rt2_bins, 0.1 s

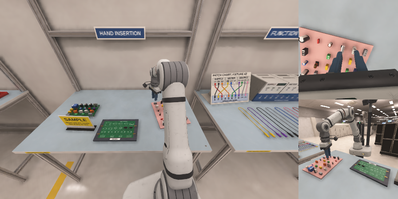R 632 -119 154, -1 0 -100, 97 25 -1, 28. Base. Head -17 38. Camera 6 124 658, 75 -24 -61, -30 -95 0

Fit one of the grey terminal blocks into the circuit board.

0 142 120 119 128 128 110 189 128 128 128 128 128
